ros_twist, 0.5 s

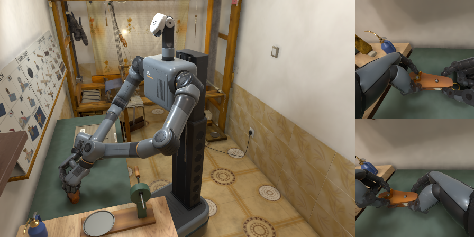R 627 -29 32, 13 76 -64, 95 -28 -14, 14, tips 17 25 124, 25 66 125, 6 44 75, -13 40 66. L 634 57 52, 8 -25 -97, -92 -39 3, 16, tips 17 -24 124, 25 -68 125, 6 -44 75, -13 -40 67. Base. Camera 770 1007 872, -55 -69 -47, -79 61 2

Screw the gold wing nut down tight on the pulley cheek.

right_twist: {linear: {x: 0.000, y: 0.000, z: 0.000}, angular: {x: 0.00, y: 0.00, z: 0.00}}
right_gripper: {position: 0.000}
right_thumb: {thumb_x: 0.002, thumb_y: 0.026, thumb_z: -0.009}
right_index: {index_x: -0.004, index_y: -0.035, index_z: -0.011}
right_middle: {middle_x: 0.000, middle_y: 0.000, middle_z: -0.006}
right_ring: {ring_x: 0.001, ring_y: -0.002, ring_z: -0.004}
left_twist: {linear: {x: -0.001, y: 0.000, z: -0.008}, angular: {x: 0.00, y: 0.01, z: -0.02}}
left_gripper: {position: 0.005}
left_thumb: {thumb_x: 0.000, thumb_y: -0.012, thumb_z: 0.000}
left_index: {index_x: -0.001, index_y: 0.012, index_z: 0.000}
left_middle: {middle_x: 0.000, middle_y: 0.000, middle_z: 0.000}
left_ring: {ring_x: 0.000, ring_y: 0.000, ring_z: 0.000}
cmd_vel: {linear: {x: 0.000, y: 0.000}, angular: {z: 0.000}}
